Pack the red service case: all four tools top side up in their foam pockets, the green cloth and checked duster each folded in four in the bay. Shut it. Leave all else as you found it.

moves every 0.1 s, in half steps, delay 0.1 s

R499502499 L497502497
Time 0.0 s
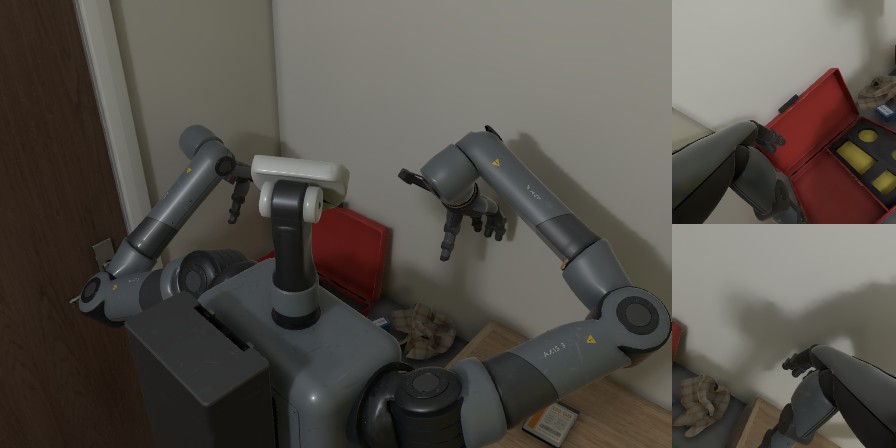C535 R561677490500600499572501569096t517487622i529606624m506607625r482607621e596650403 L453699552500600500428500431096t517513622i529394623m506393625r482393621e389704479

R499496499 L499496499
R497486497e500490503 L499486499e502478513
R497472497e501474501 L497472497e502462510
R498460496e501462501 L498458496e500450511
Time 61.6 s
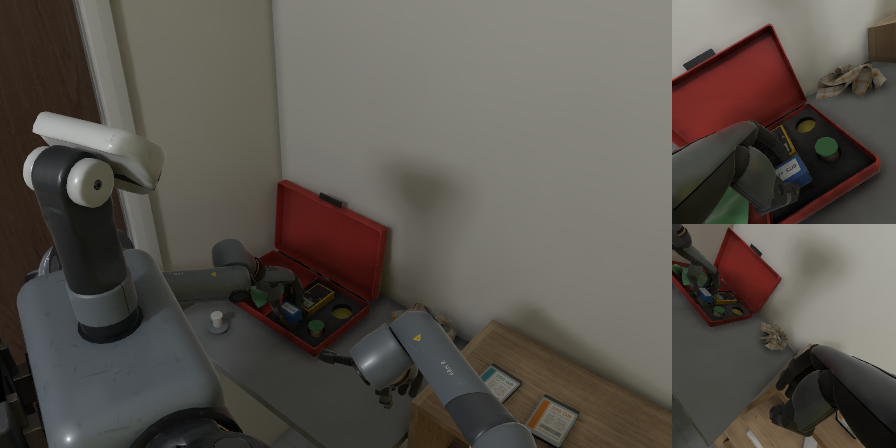C535 R524716432500600500545500589020t517528624i525566625m506565625r486565621e550647329 L472751525515598491433504425027t518473623i526430624m506430624r486435621e376686463

hold
hold
hold
L501502501
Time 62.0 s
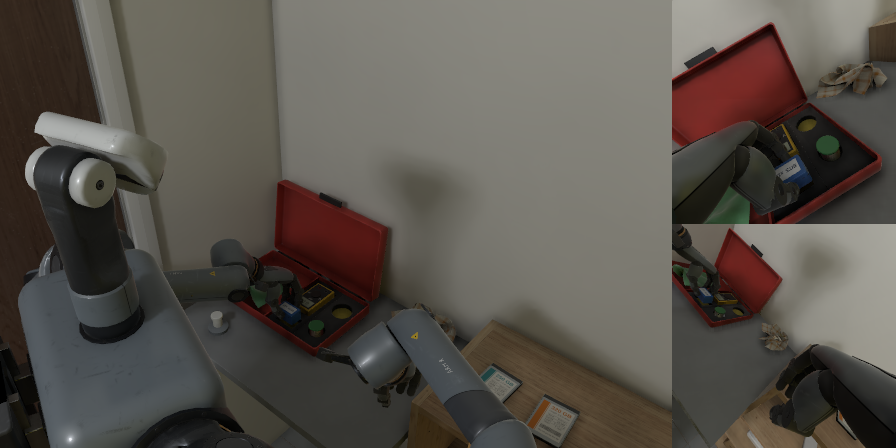C535 R523716433501600500545500589020t517528624i525566625m506565625r486565621e550647330 L472751525515598491434503425027t518473623i526430624m506430624r486435621e376686463

hold
L507502498
Lt501482494m500506498
hold
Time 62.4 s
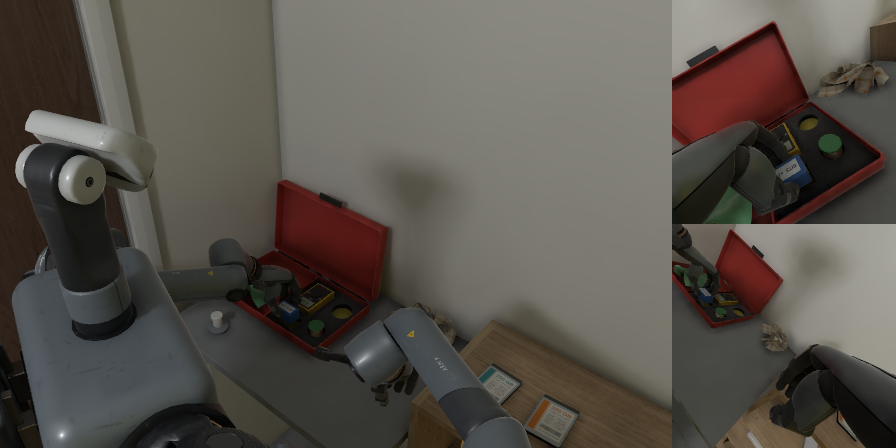C535 R523716433501600500545500589020t517528624i525566625m506565625r486565621e550647329 L471751526515598491434504425027t518473623i526430624m506430624r486435621e376686464

R506504497
hold
hold
hold
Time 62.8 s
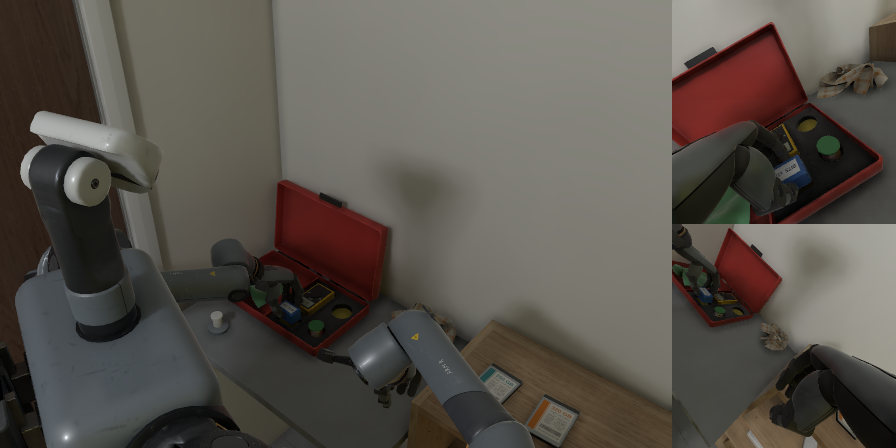C535 R523716433500600500545500589020t517528624i525566625m506565625r486565621e550647329 L472751525515598491434504425027t517473623i526430624m506429624r486435621e376686464

hold
hold
hold
hold
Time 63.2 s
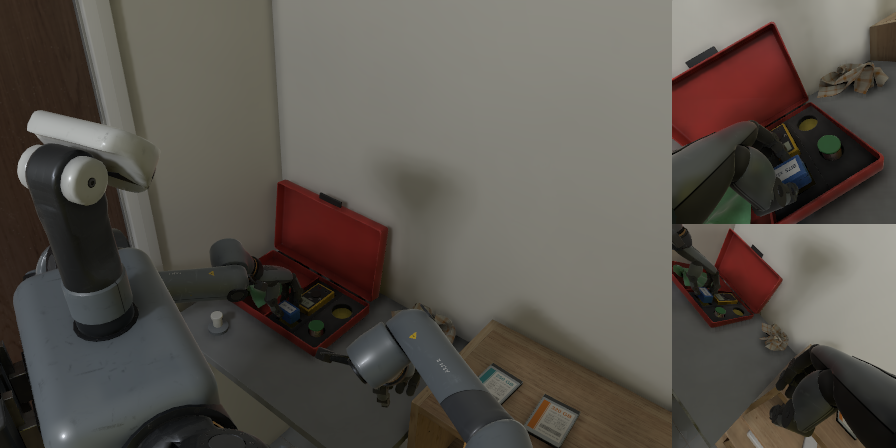C535 R523716433501600500545500589020t517528624i525566625m506565625r486565621e550647329 L471751525515598491434504425027t517473623i526430624m506429624r486435621e376686464

hold
L506504497
hold
hold
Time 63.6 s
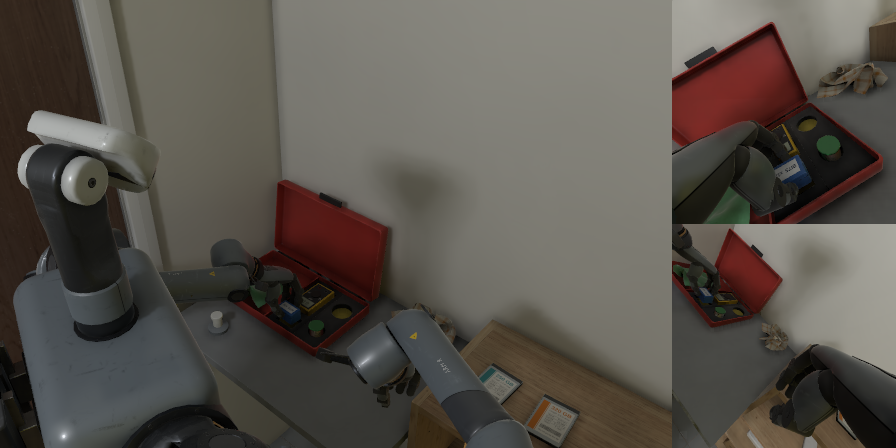C535 R523716433501600500545500589020t517528624i525566625m506565625r486565621e550647329 L472751525515598491434504425027t517473623i526430624m506429624r486435621e376687464

hold
hold
L501502499
hold
Lt503483495m500507498
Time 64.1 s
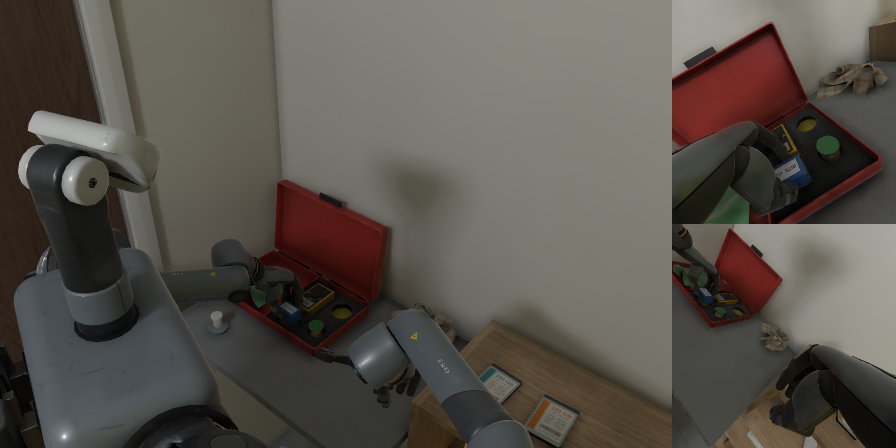C535 R523716433501600500545500589020t517528624i525566625m506565625r486565621e550647329 L472751525515598491434504425027t517473623i526430624m506429624r486435621e376687463

hold
hold
L503504500501498499500
L500504500503494500500
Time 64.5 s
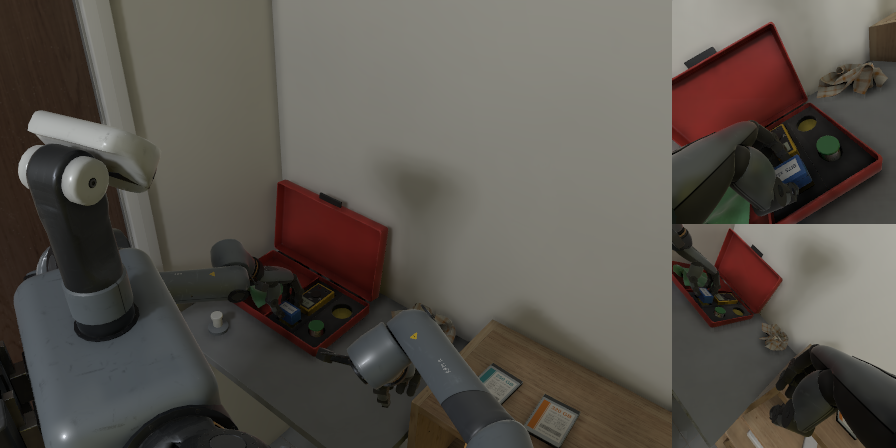C535 R523716433501600500545500589020t517528624i525566625m506565625r486565621e550647329 L472751525515598491434504425027t517473623i526430624m506429624r486435621e376687463

L500506500
L503508500
L504514498
L504518498
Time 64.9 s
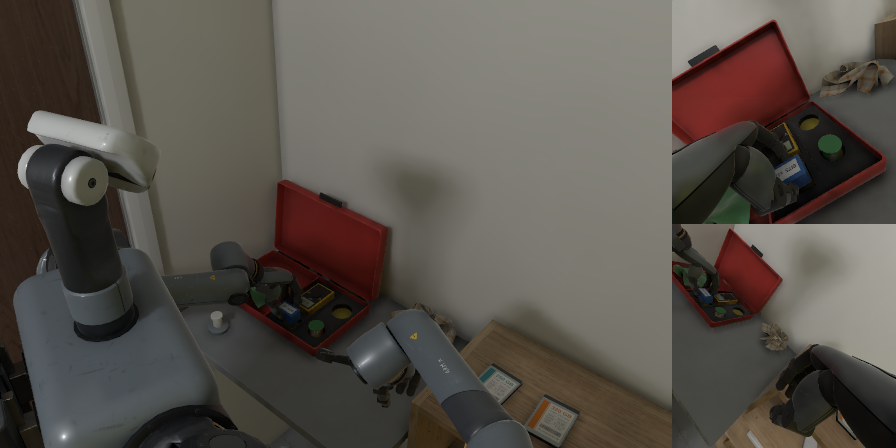C535 R523716433501600500545500589020t517528624i525566625m506565625r486565621e550647329 L471752525516599493436505424027t517473623i526430624m506429624r486435621e377688462

L503520497
L503518497
hold
L503506500
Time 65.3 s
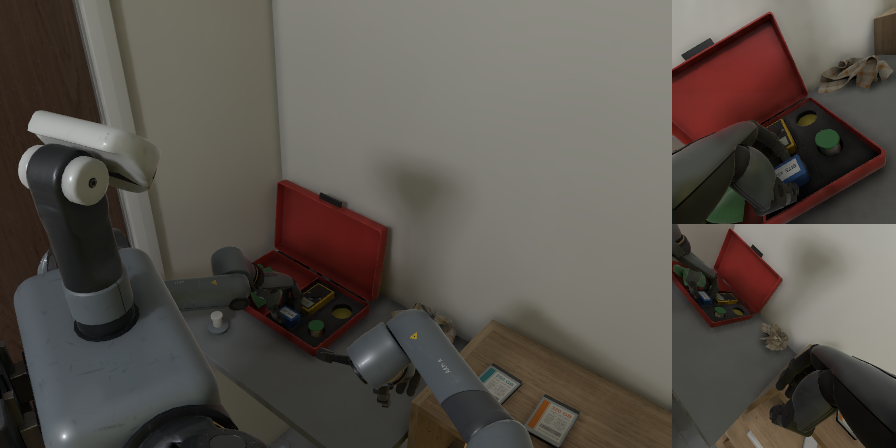C535 R523716433501600500545500589020t517528624i525566625m506565625r486565621e550647329 L472756525516599493435505424027t517473623i526430624m506430624r486435621e378690461

hold
hold
L503504500t502487497i499509498m500505499
L503502500500500500500t501495499i500503499m500502499
Lt500501500i500499500m500499500r500499500
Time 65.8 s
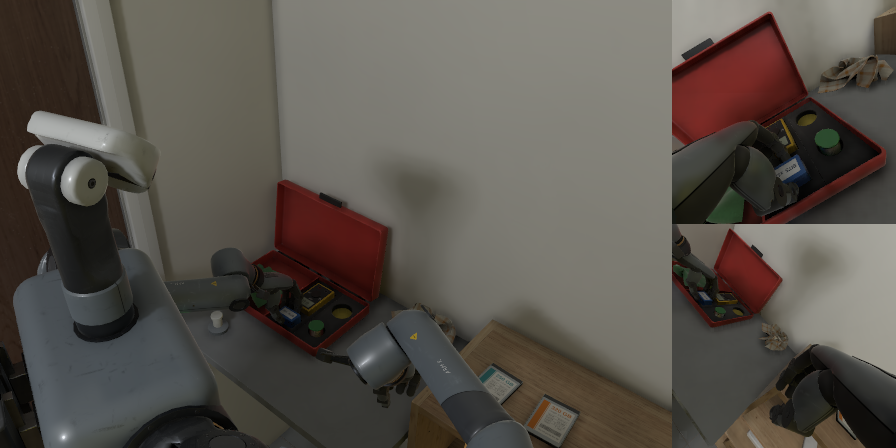C535 R523716433501600500545500589020t517528624i525566625m506565625r486565621e550647329 L472756525516598493436505424027t517473623i526430624m506430624r486435621e378690461

L504500498t500501500m500498500r500498500
L504490498t500501500i500498500m500497500r500497500
L504476498t500501500i500498500
L504460498
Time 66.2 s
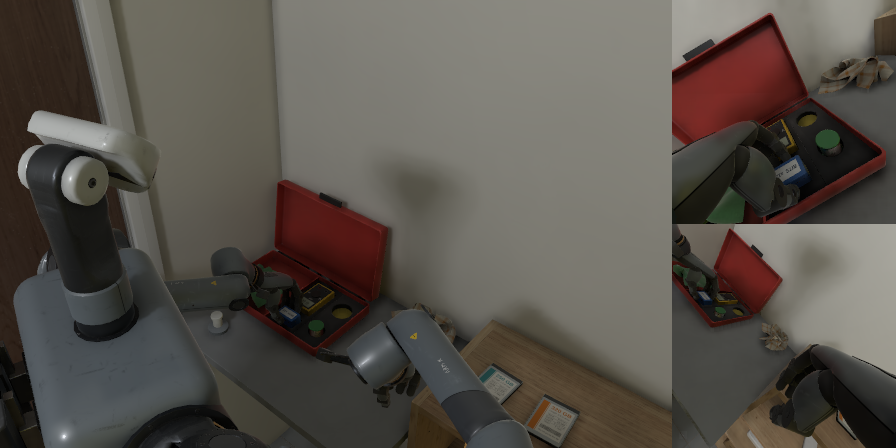C535 R523716433501600500545500589020t517528624i525566625m506565625r486565621e550647329 L472755525516598493436505424031t517476623i526428624m506428625r486433621e377690461

L503454497t500503500r500496500
L503470497i500501500r500495500
Lt500503500
Li500500501
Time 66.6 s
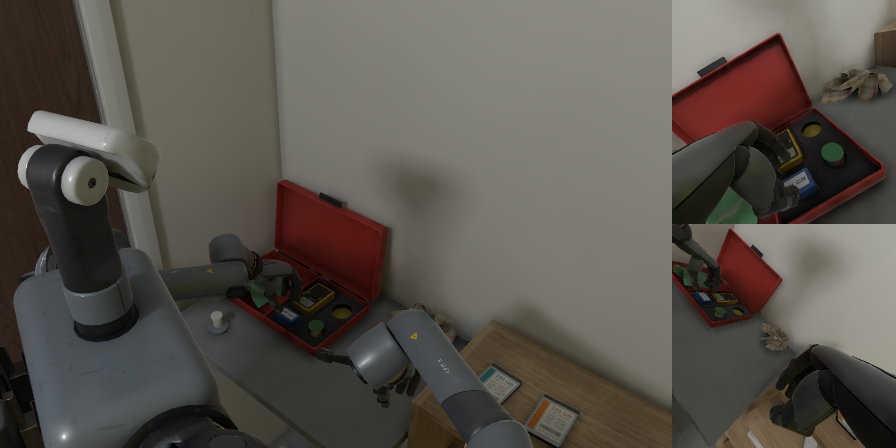C535 R523716433501600500545500589020t517528624i525566625m506565625r486565621e550647329 L471746525516598493436505424034t517478623i526427624m506427624r485429621e375686462

L504502501i500499500
L503500500t500504500i500496500m500497500r500497500
L491490498501496501500t500508500i501492500m500492500r499492500
L474480495502492504500m500493500
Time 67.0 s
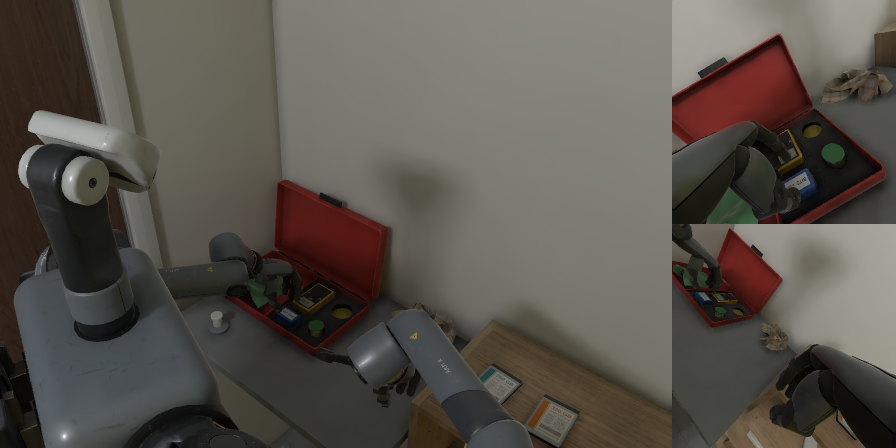C535 R523716433501600500545500589020t517528624i525566625m506565625r486565621e550647329 L472746525516598493436505424037t517480623i526426625m506426624r485426621e375686463

L443484494505484507500
L416494491506474508500
L399500488507470510500
L395502487506468511500
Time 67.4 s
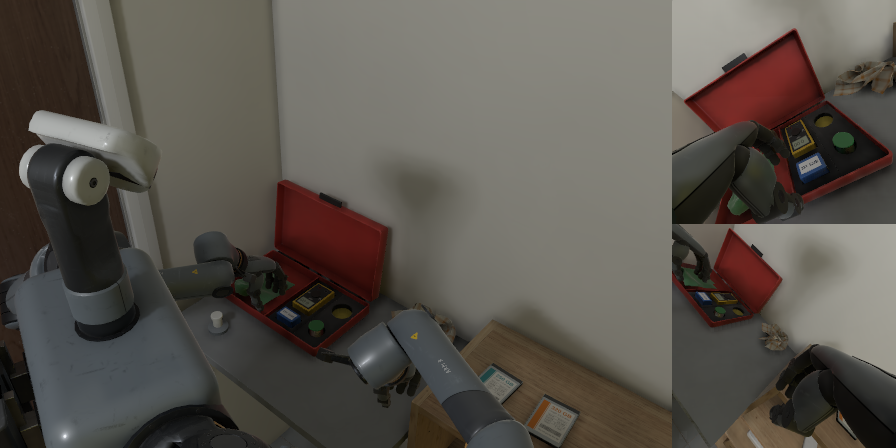C535 R523716433500600500545500589020t517528624i525566625m506565625r486565621e550647329 L459742525513599498445505416051t517487623i527419625m506419624r484419621e368685455

L399504488506468511500e455480425
L409504489506472511500
L432504491505480507500
L456504495503486506500
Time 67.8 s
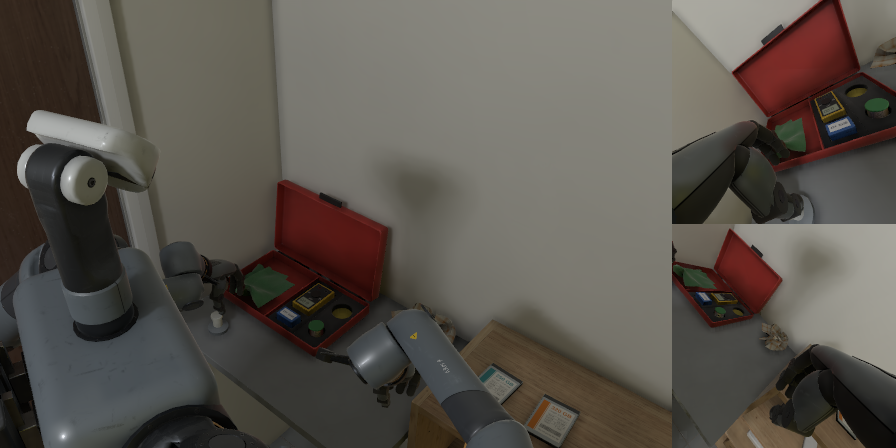C535 R523716433501600500545500589020t517528624i525566625m506565625r486565621e550647329 L437742523505600505465506406051t517487623i527419625m506419624r484419621e360683439

L479504497502492504500
hold
hold
hold
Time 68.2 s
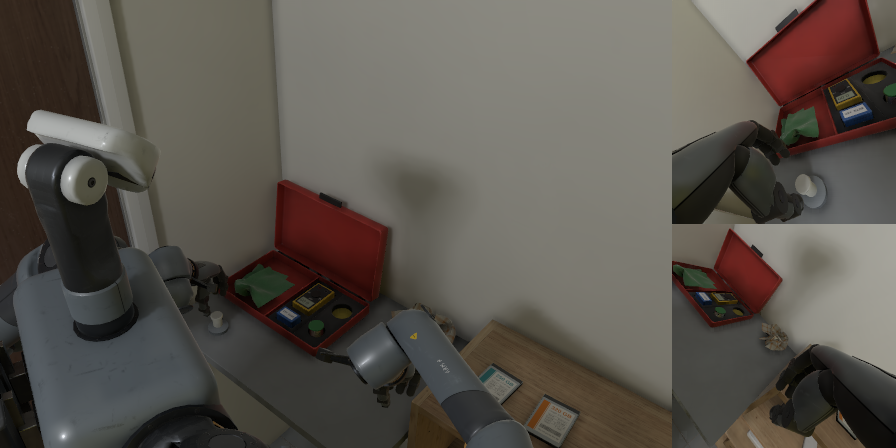C535 R523716433501600500545500589020t517528624i525566625m506565625r486565621e550647329 L430742522503600507472507404051t517487623i527419625m506419624r484419621e359683434

hold
L504518498t500497500i500503500m500503500r500503500
L506536497t500491500i499508500m500508500r501508500
L507550498t500488500i499512500m500512500r501512500
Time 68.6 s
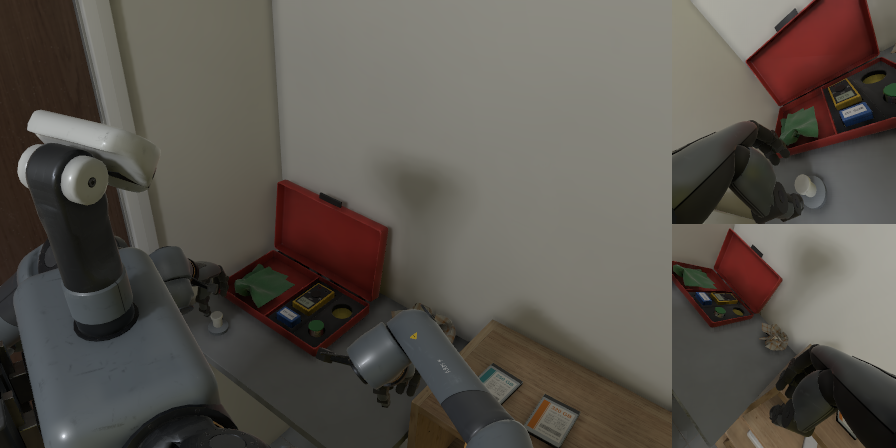C535 R523716433501600500545500589020t517528624i525566625m506565625r486565621e550647329 L430743522503600507472507404050t517487623i527420625m506419624r484419621e359683434

L507554498t500489500i499512500m500512500r501512500
L504548498t500491500i499513500m500512500r501512500
L504536498t500491500i499506500m500505500r500505500
L501520499t500504500i500501499m500505500r501506500
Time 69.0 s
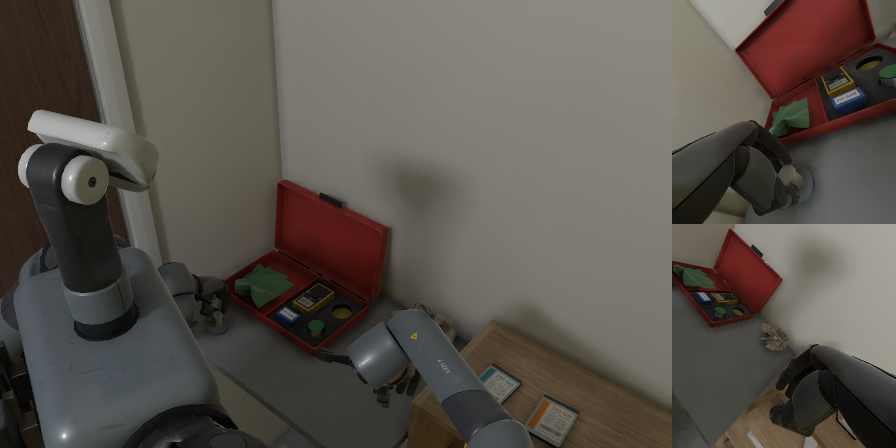C535 R523716433501600500545500589020t517528624i525566625m506565625r486565621e550647329 L431753522503600507472507404024t517474623i525434625m506434625r486434621e363688432

Lt500499500i500504499m500501500r501507500
L501504499t501492498i499508498m500504499r500504500
Lt501484496i499511497m500504498r500500499
Lt501484495i499510497m500504498r500502500
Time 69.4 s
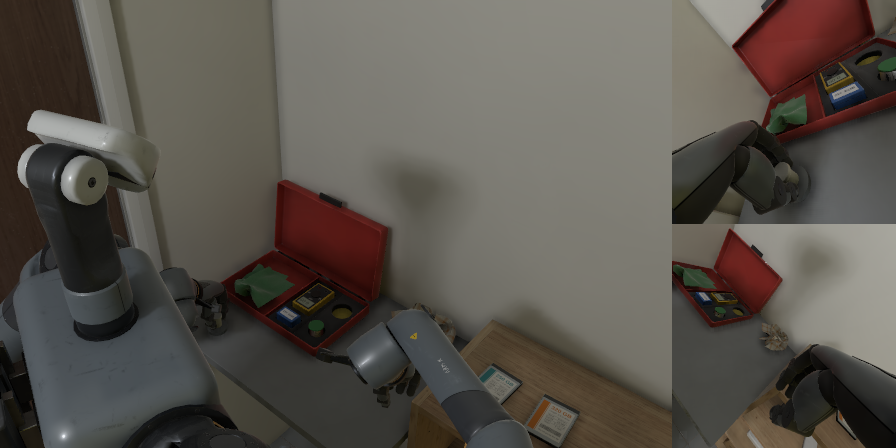C535 R523716433501600500545500589020t517528624i525566625m506565625r486565621e550647329 L431756522503600507472507404017t517472623i525439624m506438624r486441621e364689431

Lt502484495i499511496m500505498r500504500
Lt502489497i499509497m500504499
hold
hold
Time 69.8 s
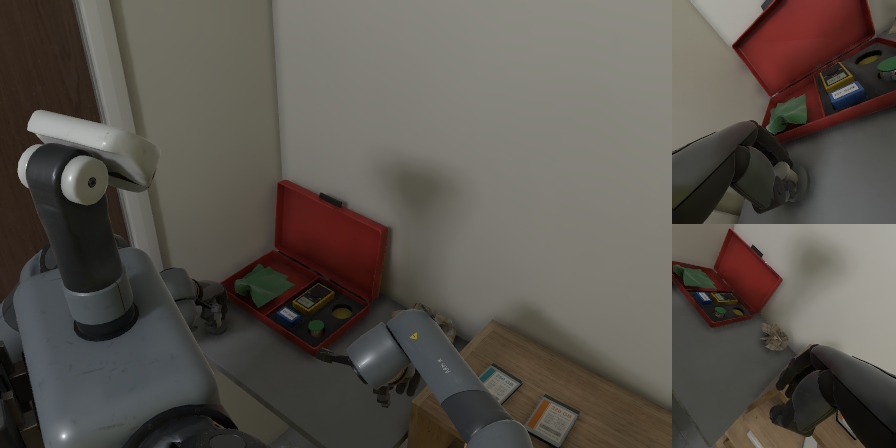C535 R523716433501600500545500589020t517528624i525566625m506565625r486565621e550647329 L431756522503600507472507404014t516470623i525440624m506439624r487444621e364689431

L504480498t502488497
L507456498e474470514
L521434501501502501500
L541426505500506503500
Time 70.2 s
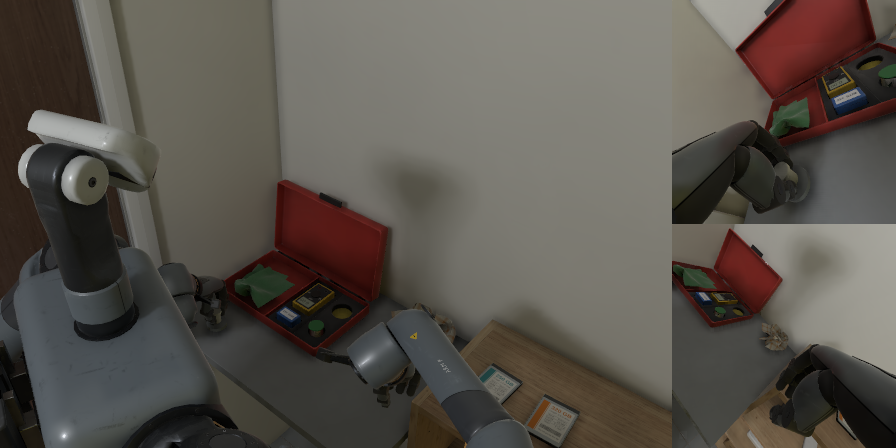C535 R523716433501600500545500589020t517528624i525566625m506565625r486565621e550647329 L431751522503600507472507404014t516470623i525440624m506439624r487445621e362687432

L575450510499514501500
L604482512500518500500
L615500514500518500500e541514571
L618500514500520500500t503487496i499510497e548512572
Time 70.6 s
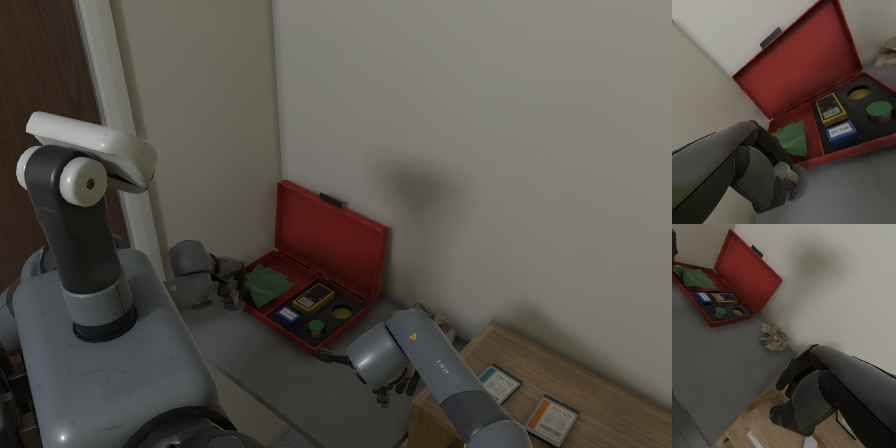C535 R523716433501600500545500589020t517528624i525566625m506565625r486565621e550647329 L445740524503600507463507407014t516470623i525440624m506439624r487445621e365687444

L618500514500520500500t503485496i499511497e554512566
L615502514500520500500t503483495i499512496m500505498
L614502513500520500500t503482495i499513496
L617502512499518499500t503483495i499512496
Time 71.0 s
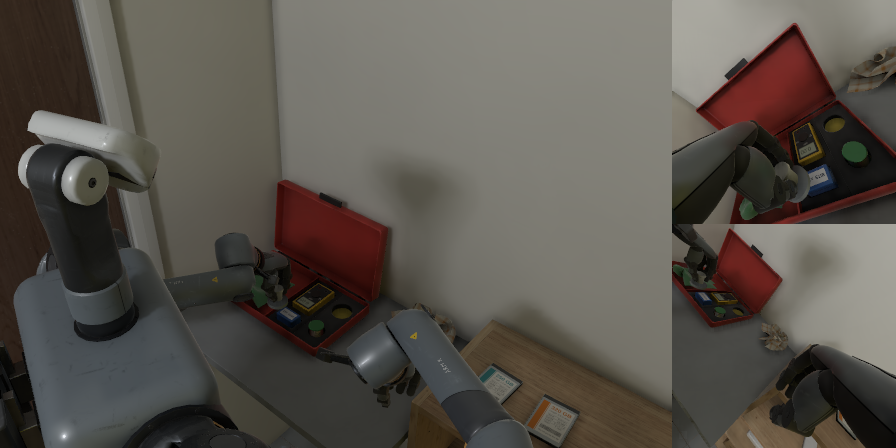C535 R523716433501600500545500589020t517528624i525566625m506565625r486565621e550647329 L470740527503600506450507414014t517470623i525440625m506439624r487445621e379692460

L615502514499518499500t503484495
L612504514500520500500t503485495i499511496
L597520510501516499500t503486496m500504498
L572536507501512499500t502487496i499510496
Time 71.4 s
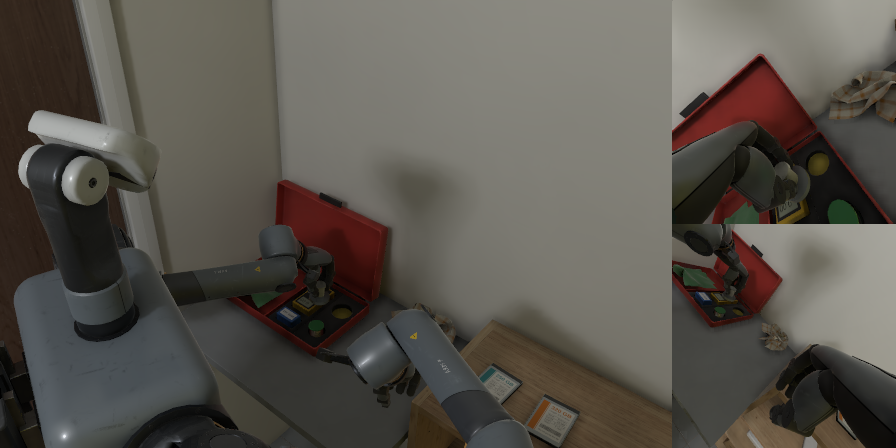C535 R523716433501600500545500589020t517528624i525566625m506565625r486565621e550647329 L494740530504600505438506422013t517470623i525440625m506439624r487445621e398694471

L538546503
L511544500m500503499
L499530499499500499500t503486496i499510497
Lt502490497i499508497m500502499
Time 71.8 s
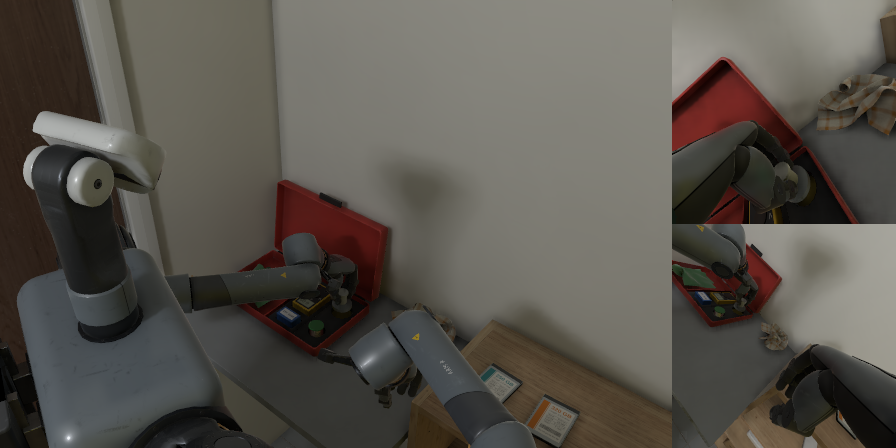C535 R524716433500600500545500589020t517528624i525566625m506565625r486565621e550647329 L505748531504600506434507426014t517470623i525440624m506440624r487445621e407696472

hold
hold
Lt502488497m500503499
Li499509497
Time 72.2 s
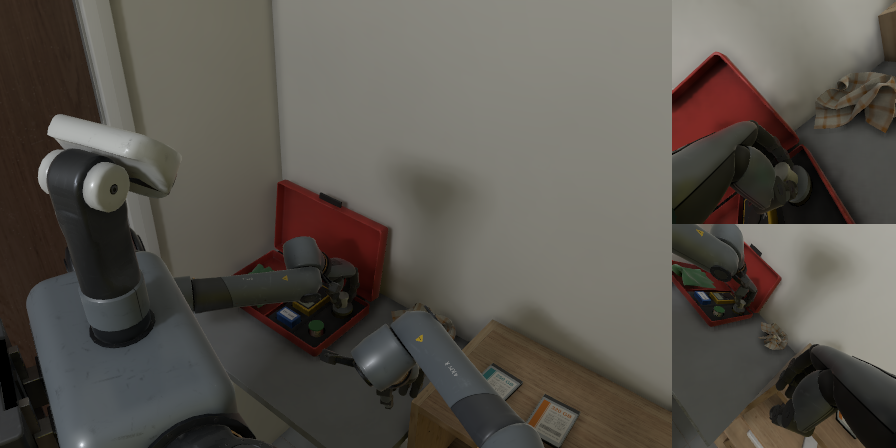C535 R524716432500600500545500589020t517528624i525566625m506565625r486565621e550648331 L505749531504600505434507426014t517471623i525440624m506440624r487445621e405696471

hold
hold
hold
hold
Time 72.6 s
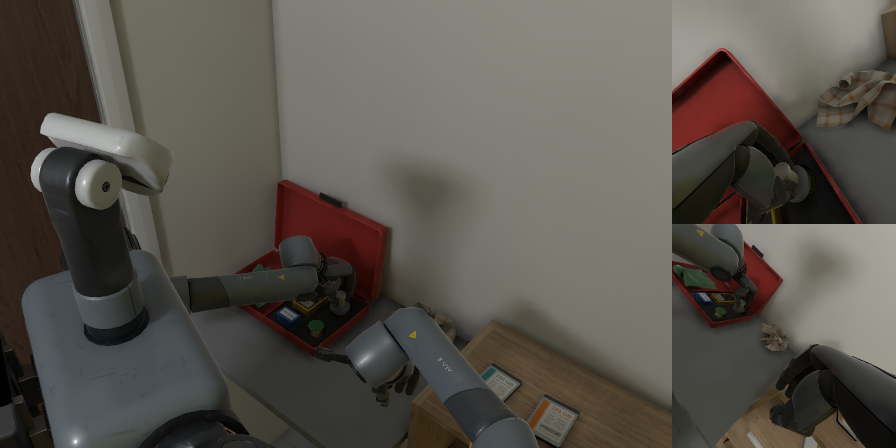C535 R523716433501600500545500589020t517528624i525566625m506565625r486565621e550648332 L503749532505600505434507425014t517471623i525440624m506440624r487445621e405696471

L508502497
L510502498
L507502498
hold
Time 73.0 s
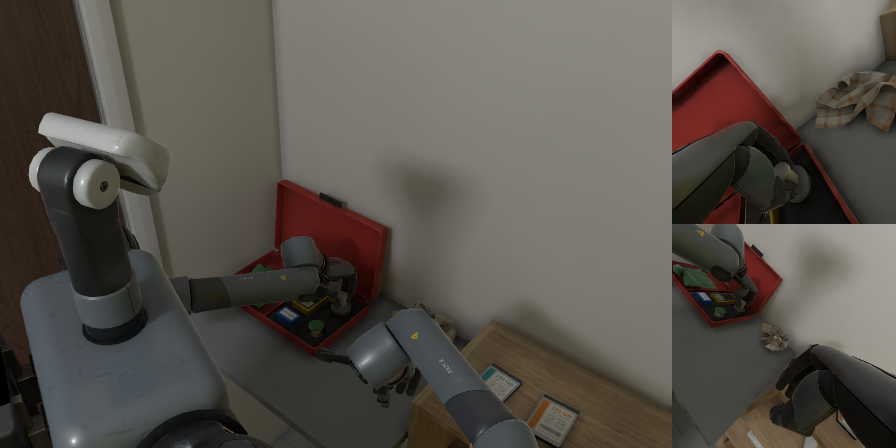C535 R523716433500600500545500589020t517528624i525566625m506565625r486565621e550648331 L504749531505600505434507426014t517471623i525440624m506440624r487445621e406696471

hold
hold
hold
hold
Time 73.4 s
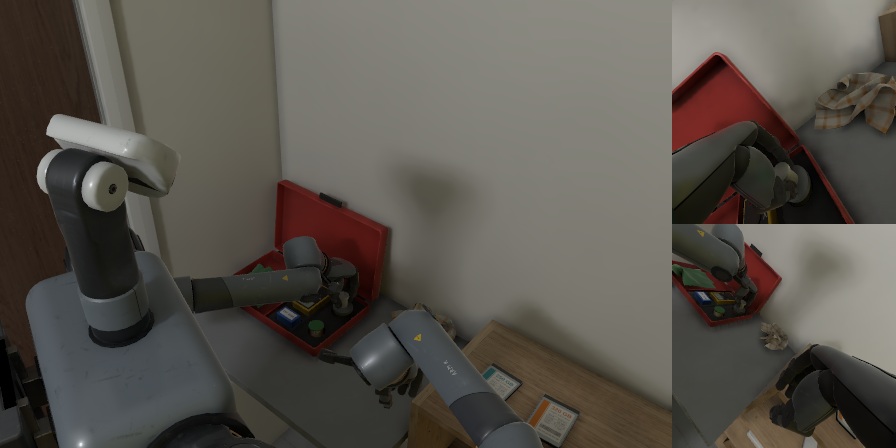C535 R524716433500600500545500589020t517528624i525566625m506565625r486565621e550648331 L505749531504600505434507426014t517471623i525440624m506440624r487445621e406696471

R500502500
hold
hold
hold
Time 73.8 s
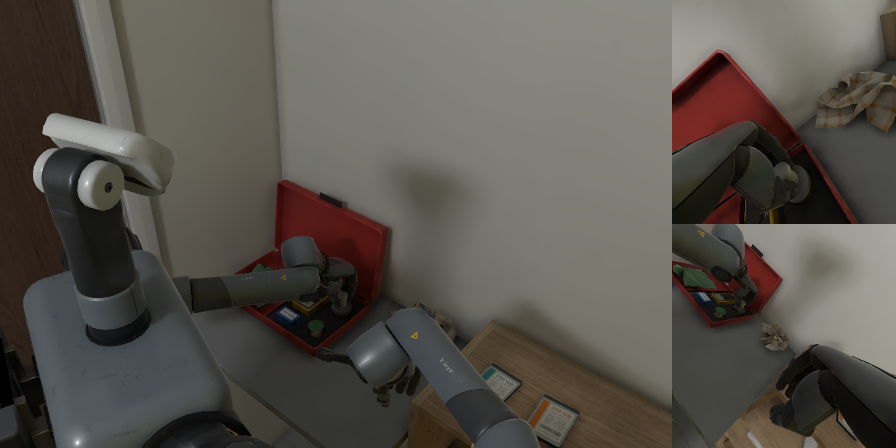C535 R523716433501600500545500589020t517528624i525566625m506565625r486565621e550648332 L504749531505600505434507426014t517471623i525440624m506440624r487445621e406696471

hold
L500502500
L496502502
hold
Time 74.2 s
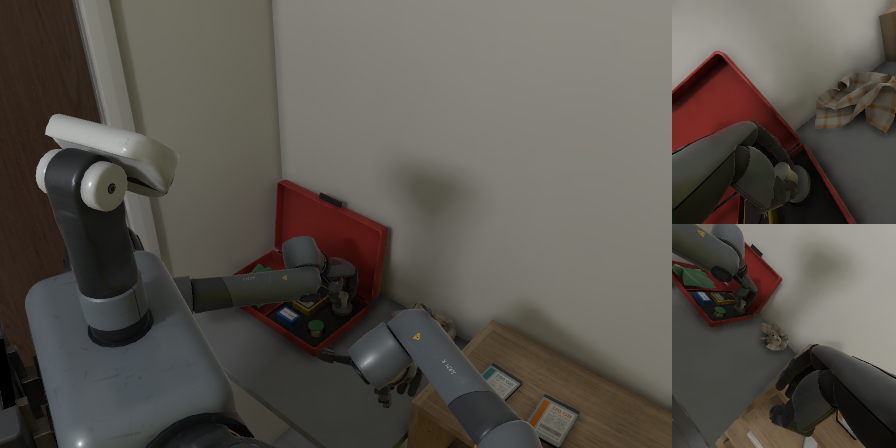C535 R524716433500600500545500589020t517528624i525566625m506565625r486565621e550648332 L505749531505600505434507426014t517471623i525440624m506440624r487445621e406696471

hold
hold
hold
hold
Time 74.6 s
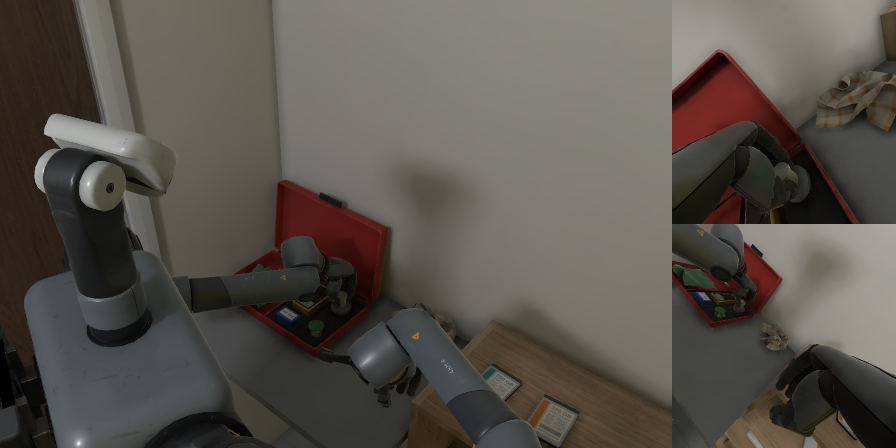C535 R523716433500600500545500589020t517528624i525566625m506565625r486565621e550648332 L504749532505600505434507426014t517471623i525440624m506440624r487445621e405696471

hold
hold
hold
L500502500
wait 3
L501504501501500499500
L503508503500500497500
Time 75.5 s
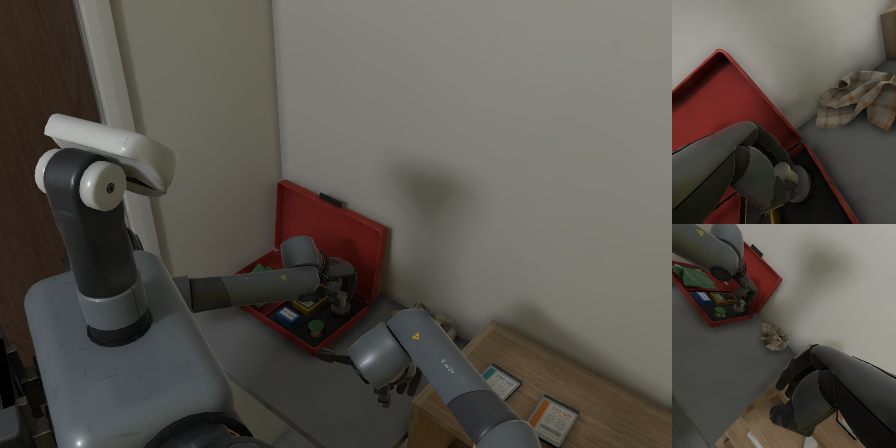C535 R523716433500600500545500589020t517528624i525566625m506565625r486565621e550648332 L504749532505600505434507426014t517471623i525440624m506440624r487445621e405696471

L501510501
L501510501
L501514499
L501516499
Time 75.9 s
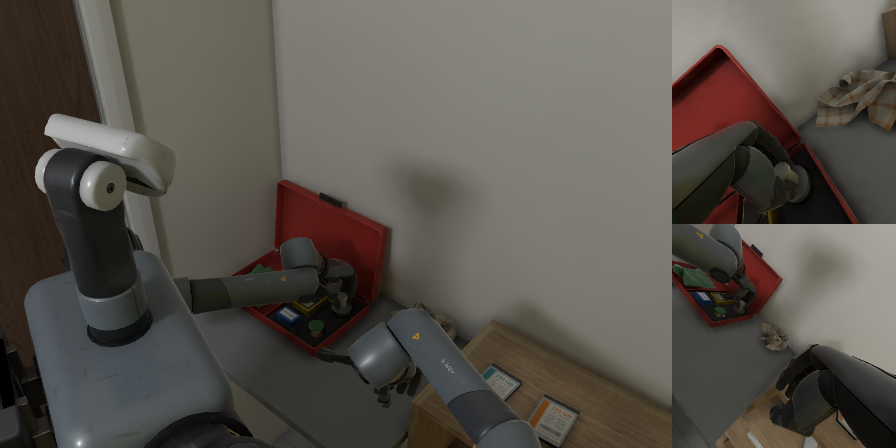C535 R523716433500600500545500589020t517528624i525566625m506565625r486565621e550648332 L504751532506600505434508426014t517471623i525440624m506440624r487445621e405696471

L501518499
L500518500
L497516500t503486496i499511496
Lt503484495i499512496m500503499
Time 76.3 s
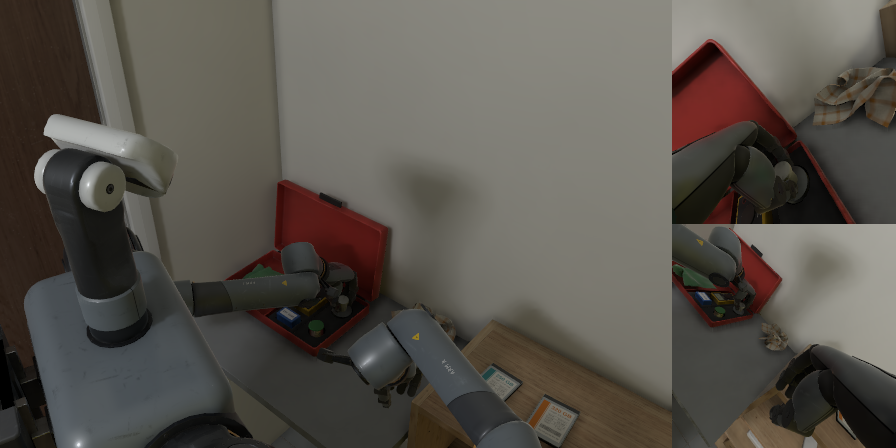C535 R524716433500600500545500589020t517528624i525566625m506565625r486565621e550648332 L505753532506600505433508426014t517471623i525440624m506440624r487445621e406697470

Lt503482494i499513495
hold
L496508504t502483495
L496494504i499514495
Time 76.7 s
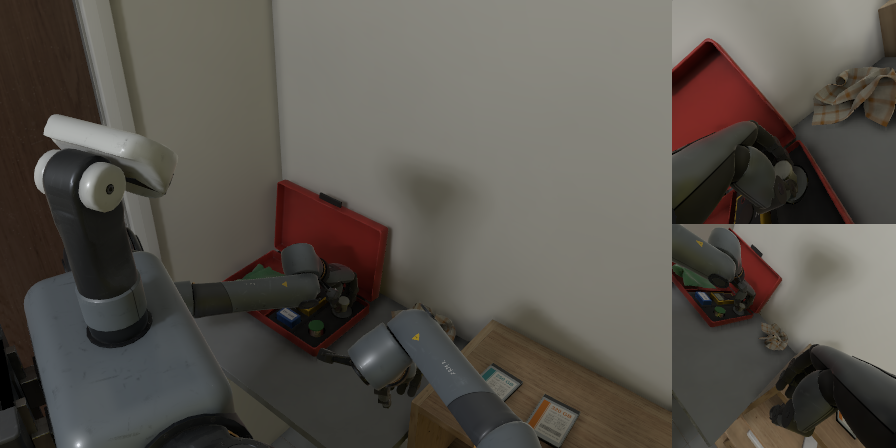C535 R523716433500600500545500589020t517528624i525566625m506565625r486565621e550648332 L505753531506600505433508426013t518470623i525440624m506440624r487445621e406697470

L496482504496500499500
L497482500493500493500t502486496i499512496
L500488497490500490500t502490497i499510497m500502499
hold
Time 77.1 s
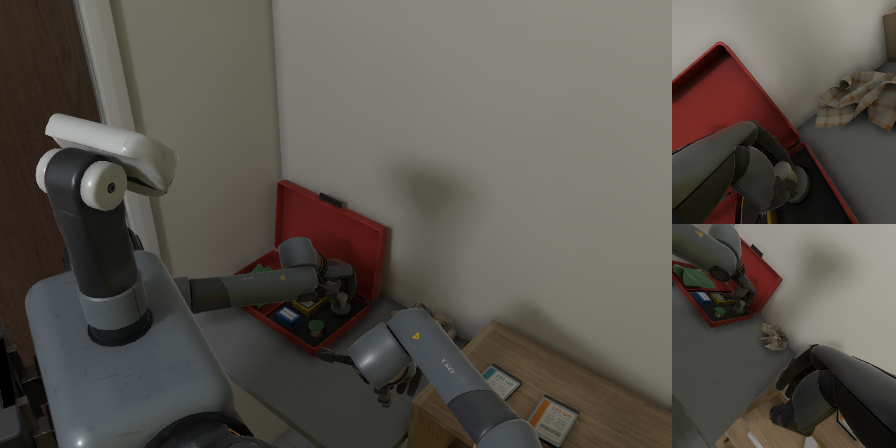C535 R523716433500600500545500589020t517528624i525566625m506565625r486565621e550648332 L504751532507600503434507425013t517470623i525440624m506440624r487445621e405696471

R503502497
L504502498i499509497
hold
hold
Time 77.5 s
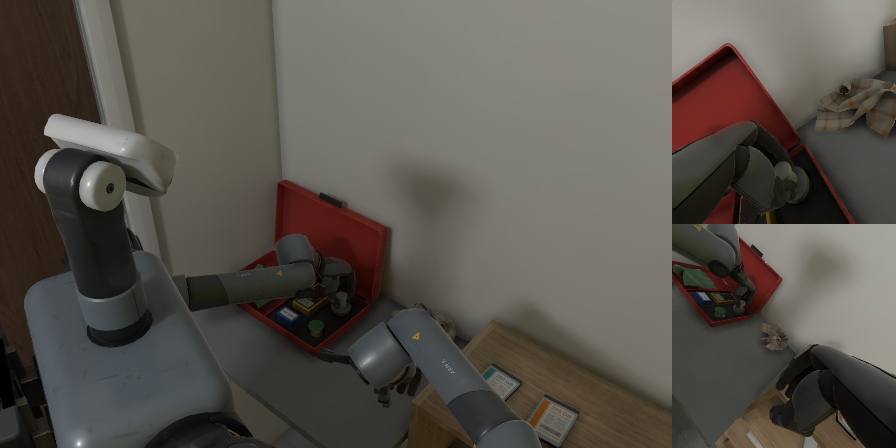C535 R524716433500600500545500589020t517528624i525566625m506565625r486565621e550648332 L504750532511599499434507425014t517471623i525440625m506440624r487445621e404696471

L499502499
hold
hold
hold
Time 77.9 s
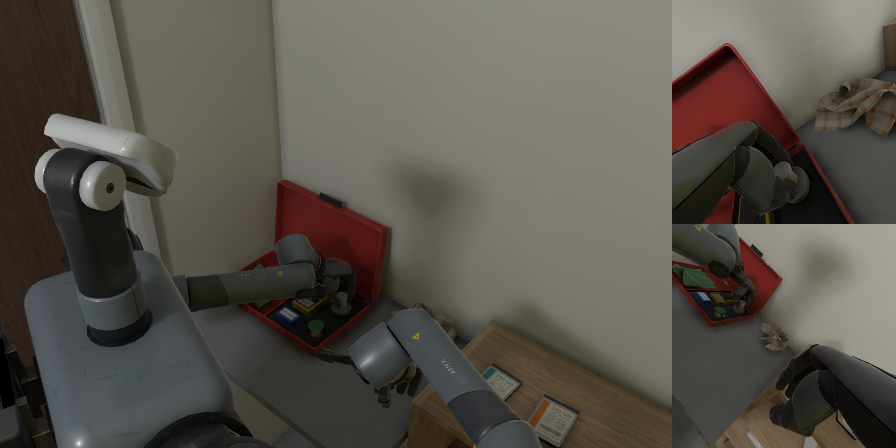C535 R524716433500600500545500589020t517528624i525566625m506565625r486565621e550648332 L504750532511599499434507425014t517471623i525440625m506440624r487445621e404696471

L500504503496500496500
L500508506493500493500t502488497i499510496
R500502500 L500510503
L501508501
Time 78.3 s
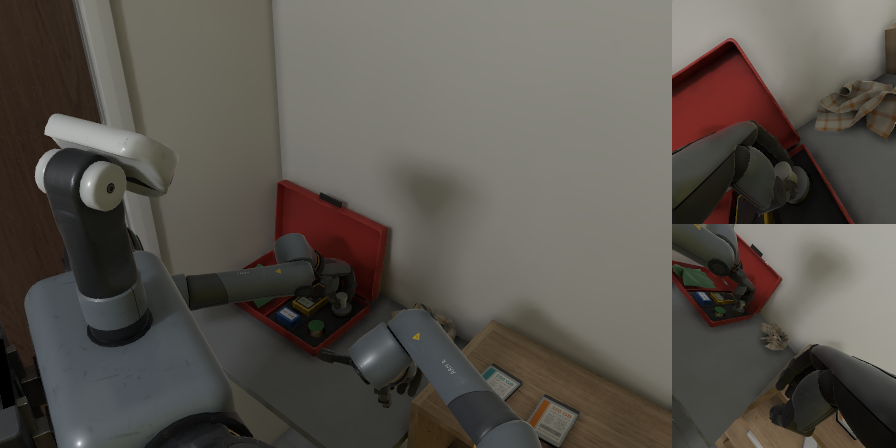C535 R524716433500600500545500589020t517528624i525566625m506565625r486565621e550648332 L504751532514599496434506425014t517471623i525440624m506440624r487445621e404696471

L501512499
L501516499
L501518499
L501518499
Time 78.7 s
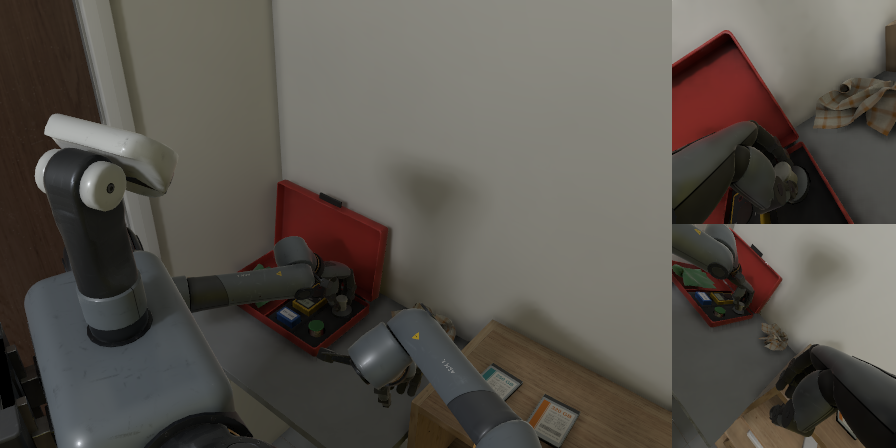C535 R524716433500600500545500589020t517528624i525566625m506565625r486565621e550648332 L504753532514599496434506425014t517471623i525440624m506440624r487445621e404696471

L501512499
hold
hold
Lt502491498i499507498
L500500500t501497499i500503499m500501500
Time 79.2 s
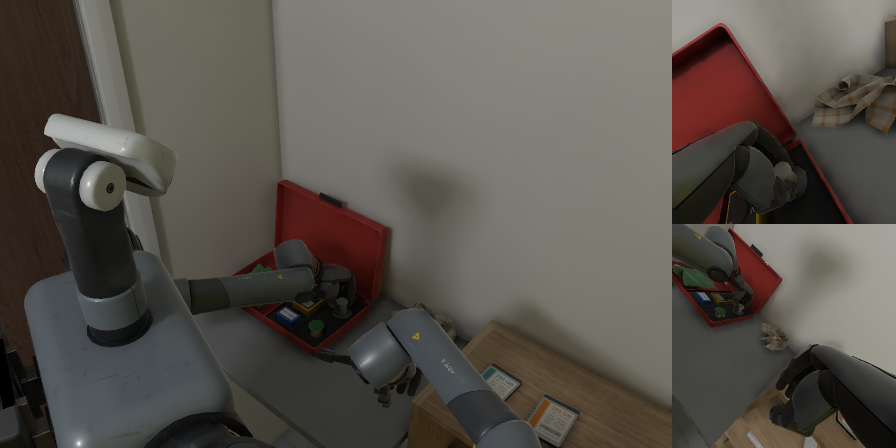C535 R523716433500600500545500589020t517528624i525566625m506565625r486565621e550648332 L504755532514599496434506425014t517471623i525440624m506440624r487445621e405697470

Lt500501500i500499500m500499500r500499500
L500498500t500501500i500499500m500498500r500498500
L501488499t500502500i500498500m500498500r500497500e493490510
L501476499t500502500i500498500m500497500r500497500
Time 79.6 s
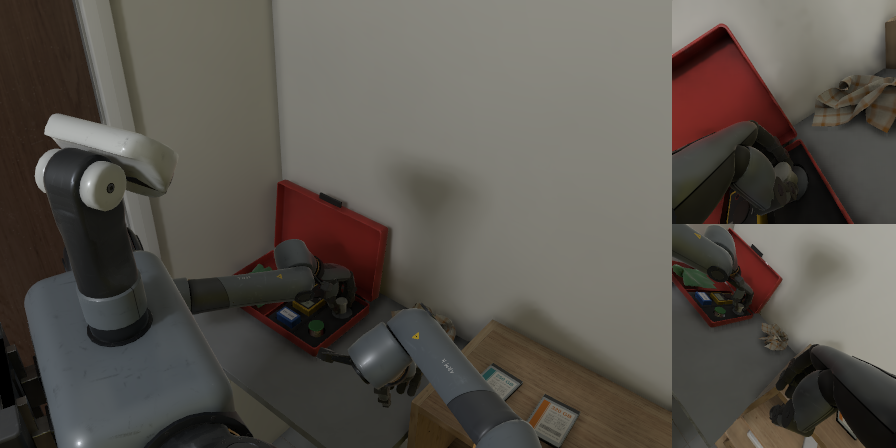C535 R523716433500600500545500589020t517528624i525566625m506565625r486565621e550648332 L504754532514599496434506425017t517473623i525439625m506439624r487444621e405697470

L501460499t500505500i501493500m500493500r499493500
L501452499t500507500i501490500m500490500r499491500
L501468499r499486500
Lt500503500
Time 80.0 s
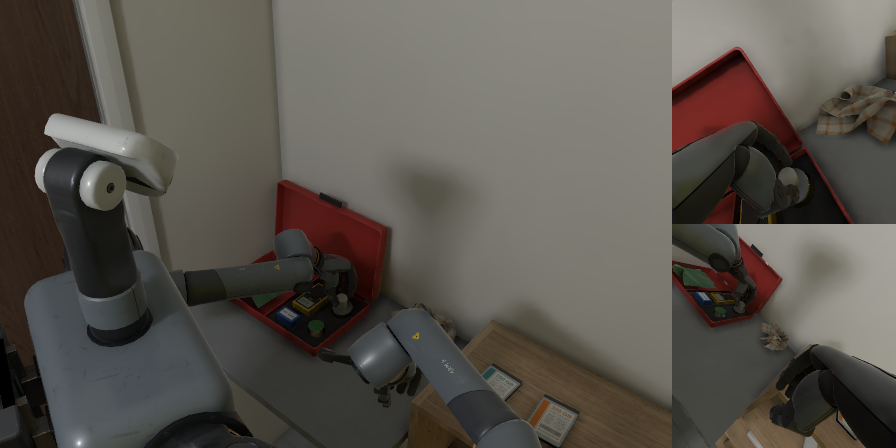C535 R523716433500600500545500589020t517528624i525566625m506565625r486565621e550648332 L504746532514599496434506425029t517477623i525432625m506432624r486437621e403694473

L503500500i500498500
Lt500499500
hold
hold
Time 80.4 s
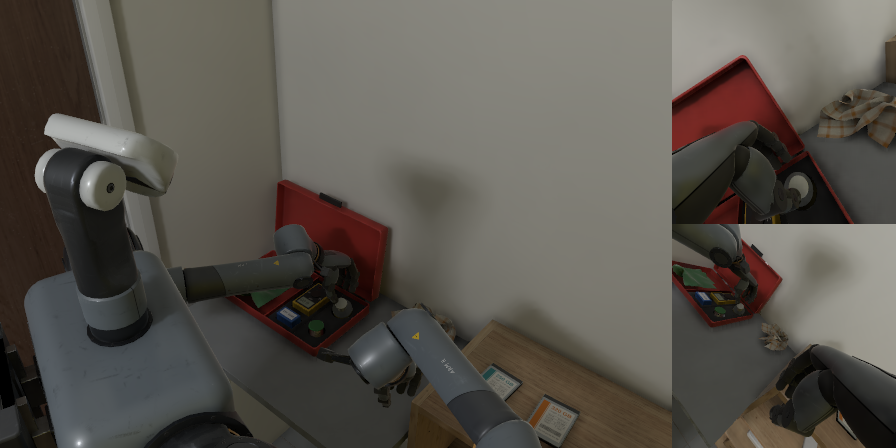C535 R523716433500600500545500589020t517528624i525566625m506565625r486565621e550648332 L504745532514599496434506425036t517480623i526427625m506427624r485427621e402694473

L502488486497494500500r500503500
L507478469497482500500t500494500i500503500m500501500
L513484439496466499500t500499500i500502500r500502500
L519496414493452499500t500497500i500502500r500501500
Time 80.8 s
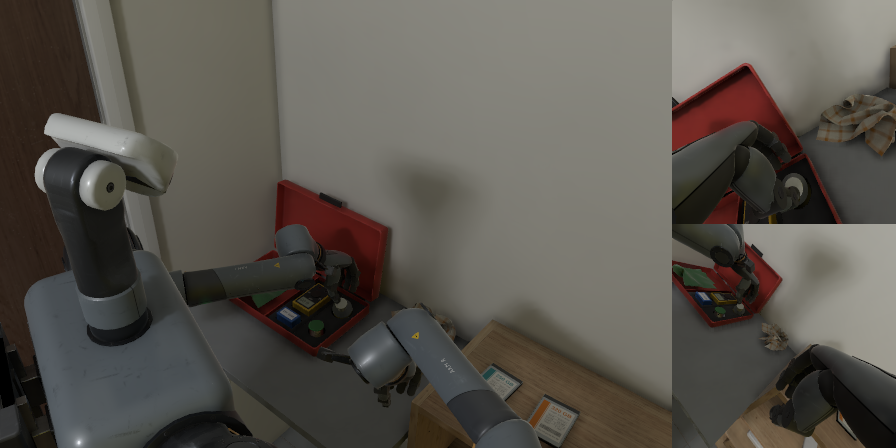C535 R523716433500600499545500589020t517528624i525566625m506565625r486565621e550648332 L505742529514599496439505421034t517478623i526428625m506427624r485429621e402695471

L525506406493444499500t501490498i500506499m500504499
L531510411496442496500t500499500i500501500m500500501
L538516424497440492500t500495499i500504499m500502500e560536438
L544522440500442489500t499505502i500498501m500500501
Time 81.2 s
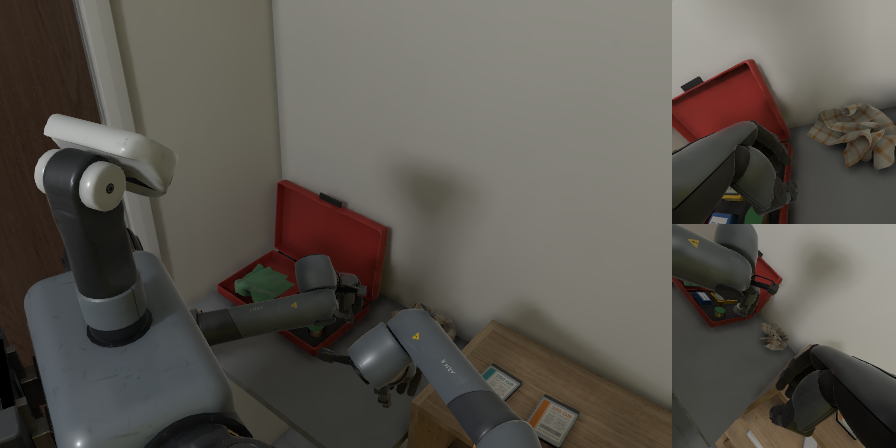C535 R524716433500600500545500589020t517528624i525566625m506565625r486565621e550648332 L511742509519598498480502402025t517472622i525432624m506429624r485430621e410706457

L549528453502442486500t500504501
L551532460504444484500
L552538467505448486500t500502500i500499500e570500483
L547544476504456487500e561490510
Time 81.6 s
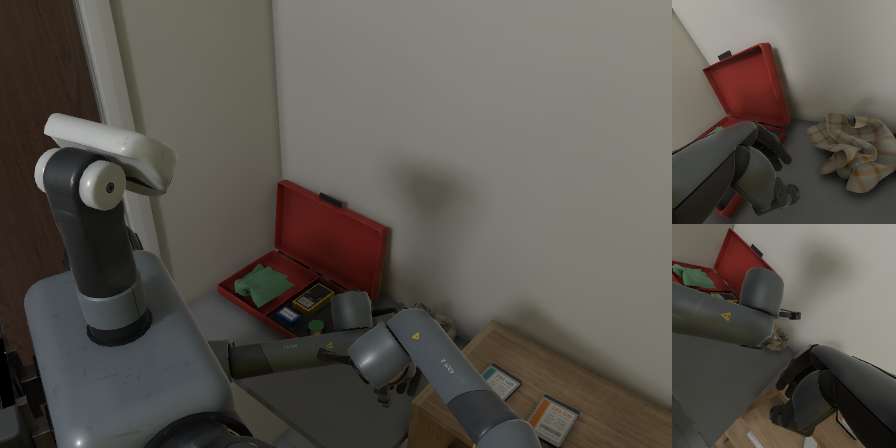C535 R523716433500600500545500589020t517528624i525566625m506565625r486565621e550648332 L522747499529595510523503403029t517476624i526431625m506430625r485430621e425710446

L532546495502474491500e540488521
L517544508500492497500e523490516
L506528508e509496508
L501510501
